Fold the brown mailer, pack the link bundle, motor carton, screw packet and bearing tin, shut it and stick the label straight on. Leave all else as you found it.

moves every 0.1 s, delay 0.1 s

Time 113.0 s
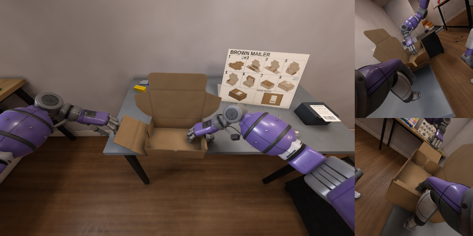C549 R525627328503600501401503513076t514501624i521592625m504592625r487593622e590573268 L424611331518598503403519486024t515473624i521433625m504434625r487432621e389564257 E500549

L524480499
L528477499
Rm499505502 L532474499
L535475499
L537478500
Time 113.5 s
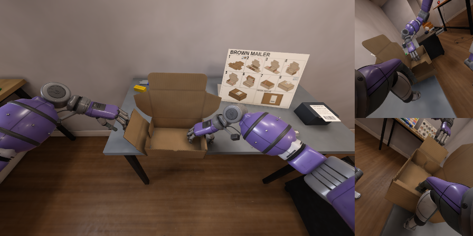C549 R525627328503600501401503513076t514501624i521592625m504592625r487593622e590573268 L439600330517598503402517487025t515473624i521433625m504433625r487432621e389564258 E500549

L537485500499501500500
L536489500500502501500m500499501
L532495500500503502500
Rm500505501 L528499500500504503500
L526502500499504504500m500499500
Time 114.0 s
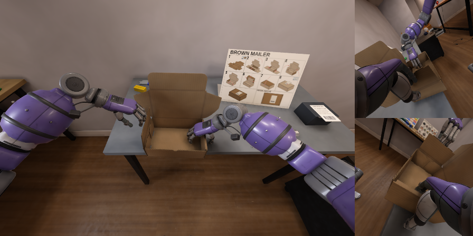C549 R525627328503600501401503513076t514501624i521592625m504592625r487593622e590573268 L457594329515599502402515490025t515473624i521433625m504433626r487432621e394565264 E500549

L525505500499503505500
L523509501500502506500
L521512500500501506500
L518516500500500506500
L514518500499500506500m500497500
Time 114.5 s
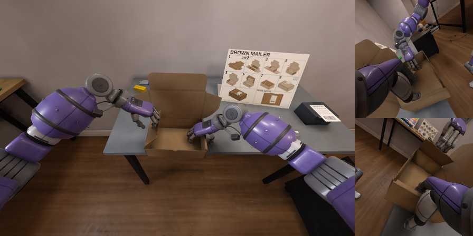C549 R525627328503600501401503513076t514501624i521592625m504592625r487593622e590573268 L469598329505600501400505494024t515473624i521433625m504434625r487432621e401567271 E500549

Rm500505501 L508513501
Lm500499500
Li500498500m500501500
hold
Rm500505502 Li500497500
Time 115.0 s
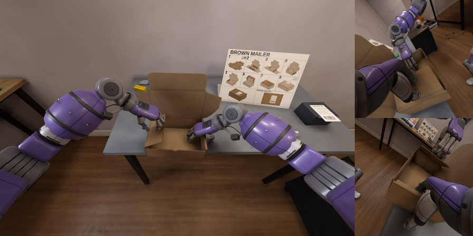C549 R525627328503600501401503513076t514501624i521592625m504592625r487593622e590573268 L472602329500600500400500494025t515473624i521434625m504432625r487432621e405569273 E500549

L499502501i500497501
L494507501
L488512502
L485514502
Rm499505501 L486515501
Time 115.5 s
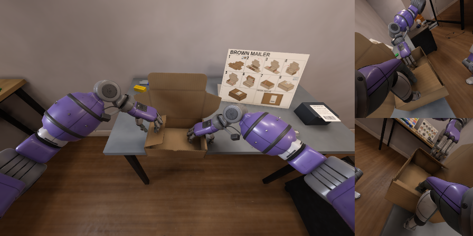C549 R525627328503600501401503513076t514501624i521592625m504592626r487593622e590573268 L468605329501600500400501494026t515473624i521432625m504432625r487432621e404569272 E500549

L491518500500501501500e496501495
L495523500
L497527500
L497530500i499500500
L497533500i500501500m500498503
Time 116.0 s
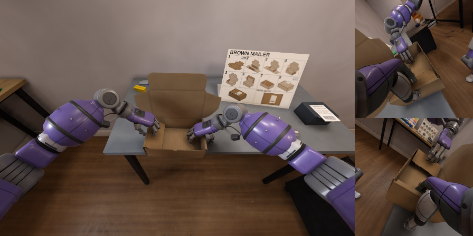C549 R525627328503600501401503513077t514501624i521592625m503593625r487593622e590573269 L465614329501600501400501495026t515473624i521432626m504433624r487432621e402570270 E500549

L498526501
Rm500505501 L498517500
Li500502499m500502500
hold
Rm500502502 Lm500503500r501502500
Rm500501502 Lt500498500i500500501m500502500r500501500
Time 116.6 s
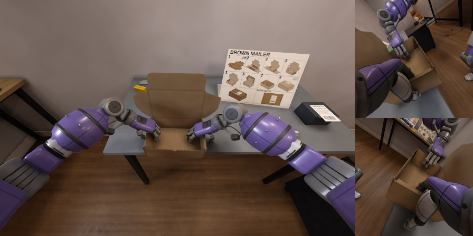C549 R525627328503600501401503513077t514501624i521592625m504595625r487593622e590573268 L466622329500600500400500495026t515473624i521432625m504431626r488431622e404573268 E500549

Lt500496500i500499500m500501499
Rm500500501 L497503501500500500500t500496500
Lt500496500
L497502501499500499500t500496500m500501500
Rm500499502 Lt500496500m500501500r500501500
L497502500500501500500t500501500m500501500
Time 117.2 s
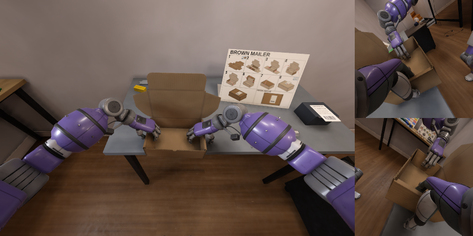C549 R525627328503600501401503513077t514501624i521592625m504594625r487593622e590573268 L465622329502600500400502495022t515468624i521431625m504430625r487430622e404573268 E500549

L497502500500501500500t501486495i500508498m500505498r500503499
Rm500499501 L496502501t503471487i499517495m500510497r501505499
L496502501499500500500t505462480i499524492m500514495r501507498
Rm500498501
L497502501500500500500t505465481i499523492m501514495
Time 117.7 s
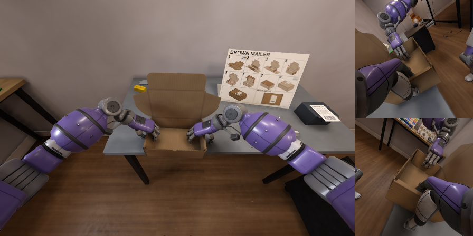C549 R525627328503600501401502513077t514501624i521592625m504594625r487593622e590573268 L465622329503600500400503497017t515464623i521432625m504431625r488430622e404573268 E500549

L497502501500500500500
Rm500498501 L497501500r500506499
Rm500498501 L499501500499500500500t504468482i500520493m500511497r500505499
hold
Rm500499502 L500500501t504472484i499519492m500510497r500504499
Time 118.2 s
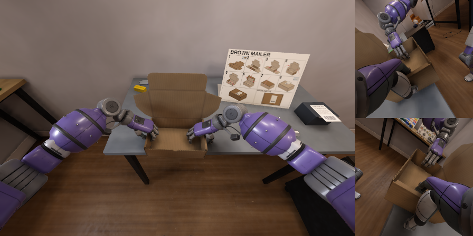C549 R525627328503600501401503513076t514501624i521592625m504592625r487593622e590573268 L464622329503600500400503498003t516457621i521439624m504437623r488435620e404573267 E500549

L500500500500500500500
Lt504470483i499520492m501511496
hold
L500503501500500501500
L500506501500500503500
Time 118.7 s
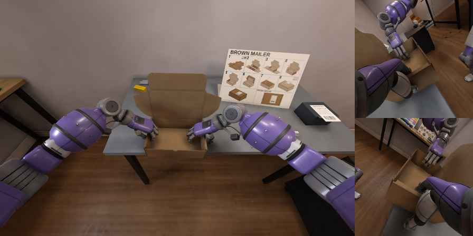C549 R525627328503600501401503513076t514501624i521592625m504592625r487593622e590573268 L464622329503600500400503498003t516457621i522439624m505438624r487436621e404573268 E500549

L500508500500500504500
L500511500499500504500
L500514500499500504500
Rm501499501 L500516500499500505500t504468481i498519492m499509496
L500518500499500505500
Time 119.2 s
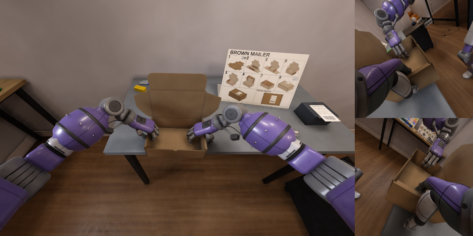C549 R525627329503600501401503513076t514501624i521592625m503592626r487593622e590573269 L464623330499600501400499498003t517457621i522440624m505438624r487436620e405573269 E500549

L500520500499499505500
L499521500499499504500
hold
hold
hold
L499516500t502482492i498509497m500504499r500501500
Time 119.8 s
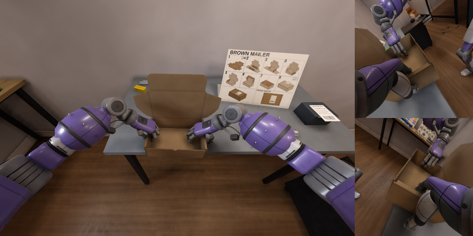C549 R525627329503600501401503513076t514501624i521592625m503593625r487593622e590573269 L464623330495600501400495498003t517458622i523440623m504439622r487437620e405573270 E500549

L499513499t500499500i500501500m500501500r500500501
R502506499 L499511500t500501500i500499500m500499500r500499500
R503501499m502499501 L499503500t501501500i501499500m500499500r500498500
R503485498m501499501e505490505 L499482500t501501500i500498500m500498500r500497499
R501467498 L499464500t500502500i500498500m500498500r500497500
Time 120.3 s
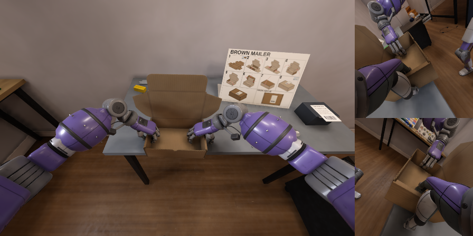C549 R526626328504600500401504513076t514501624i521592625m505593626r487593622e591573268 L464624329493600500400493498008t516460622i523438624m504436623r487435620e406573269 E500549

R500456499m499500499 L500456500t499515501i500490501m500490501r500491501
R500460497499501500500 L501461498t499523501i499484501m500484502r500486501
R499471493499502501500 L502471494499498498500t499524502i499480501m500481502r500485501
R498482487500505503500 L502483489500495497500t499516501m500487501r500487500
R496494476500509506500 L504494479500492495500t500509500i499495500m500494500r500494500
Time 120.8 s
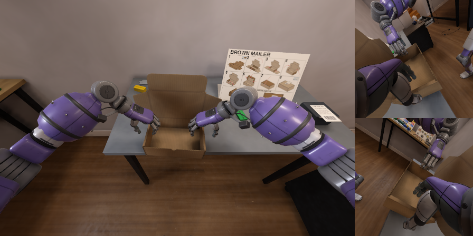C549 R525608325504600500401504515076t514501624i521592625m504592625r487593622e595566270 L464605327495600500400495496052t515485624i522418625m503417625r487418622e402568271 E500549

R494499466501512508500 L505499471500489492500t500504500m501500500r500499500
R493502460501514509500 L507503465500487490500
R493502457501515510500 L507505462500485490500e476499459
R493503456501516511500 L508506460500484490500m500501500
R493504457501516511500 L508505461500485489500
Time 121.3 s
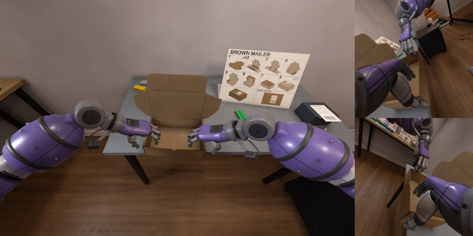C549 R522607306488599503408488539076t514501624i521592625m504592625r487593622e606567253 L468605311509600501404510473060t515491624i521416625m504415625r487415621e391569255 E500549

R493506463501513509500 L508506463500486490500
R494508473501509507500 L506508469500488491500
R497515483500506504500 L504513479500492494500
R499523491500504502500 L503519487500496496500
R499529498 L502527495
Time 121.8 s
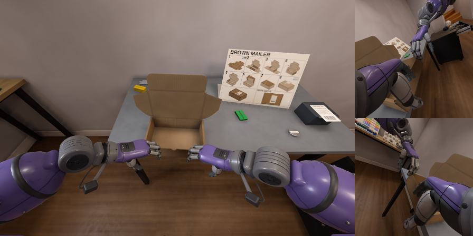C549 R518611292477597508420476555076t514501624i521592625m504592625r487593622e611566235 L472609295524597506415524454060t515491624i521416625m504416625r487415621e383565235 E500549

R500531502 L500533500500499500500
R500522504 L500526504
R501511507 L500516506
R501503514500499500500 L501506510
R502502520 L501503515
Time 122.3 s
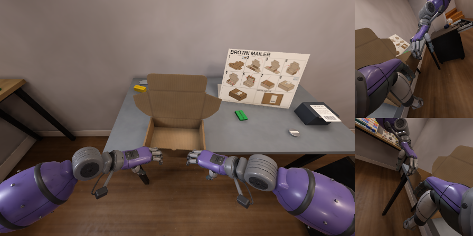C549 R518622294476597508420476555076t514501624i521592625m504592625r487593622e609570233 L472621296524597506415524453060t515491624i521416625m504416625r487415621e386570233 E500549

R503501524500498500500 L502501520500498500500
R503500527500498500500 L503500524500497500500
R503500528500497500500 L503500526500497500500
R503500526 L503500525500497500500
R502500522500499500500 L502500521
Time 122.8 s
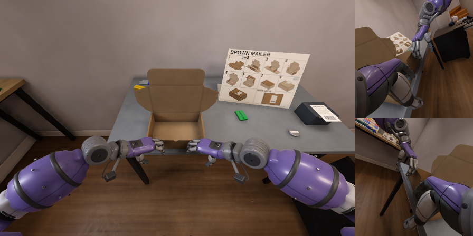C549 R520622307476597507418476552076t514501624i521592625m504592625r488593622e607570243 L474622308524597507417524449060t515491624i521416625m504416625r487416621e391575239 E500549

R501500516 L501500516
R500500509 L500500509
hold
hold
hold
hold
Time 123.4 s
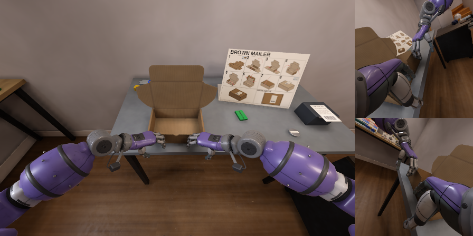C549 R520622313476597507418476551076t514501624i521592625m504592625r487593622e605571247 L474621314524597507418524449060t515491624i521416625m504416625r487416621e394577244 E500549

hold
R501500499 L499501499
hold
R500500499
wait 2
R500490492 L500490493t500503500i500497500m500497500r500497500
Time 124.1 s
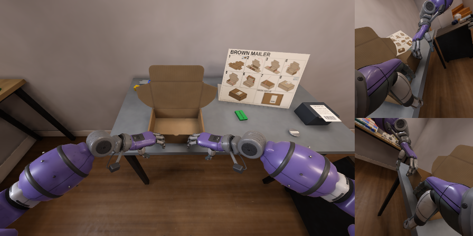C549 R520622313476597507418476551076t514501624i521592625m504592625r487593622e605571247 L474622313524597507418524448060t515491624i521416625m504416625r487416621e394577243 E500549

R500480486 L499480486t500508500i500492500m500491500r500491500
R502477490500503500500 L495479489500497500500t500513500i500487500m500486500r500487500
R506477499500507500500 L488483496499493500500t500511500r500489500
R512469512502513500500 L473481505498487499500i500494500
R518459521503519500500 L458478511498482499500
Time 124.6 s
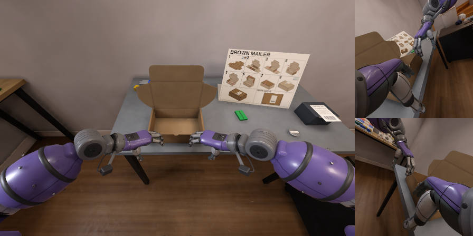C549 R522611310476597509422475557076t514501624i521592625m504592625r487593622e609567244 L470613310524597508422524442086t515504624i521403625m504402625r487402622e389573240 E500549

R520454526503523500500 L449481513498479499500
R521452528503525500500 L446487513498478499500e481471478
R520453528503526500500 L446498511498477499500
R520452527503526499500 L447507508497476499500
R520452526503523499500 L447516506496475499500
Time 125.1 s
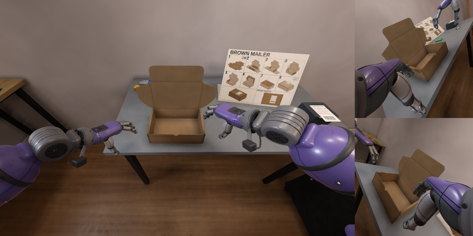C549 R533587324484596524453471583076t514501624i521592625m504592625r487593622e610565245 L443607317522597513451523416088t515505624i521401625m504401625r487401622e379559230 E500549

R521451526502519499500 L446521505496474500500
R521452525501513499500 L446523505495475501500
R521451525500508499500 L445521507494477501500
R521451525500505499500 L444516511495479501500
R521453526500503499500 L443510514495480502500
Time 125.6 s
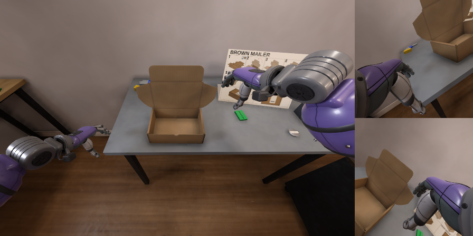C549 R545561338492595529476470592076t514501624i521592625m504592625r487593622e606561259 L414617320516598513493515401088t515505624i521401625m504401625r487401622e379559221 E500549

R520456525501503500500 L444504516495482502500
R518461523501503500500 L445498518496484502500
R511477513 L450494518496486501500
R504492505 L456492517497488501500
L474495510499493501500
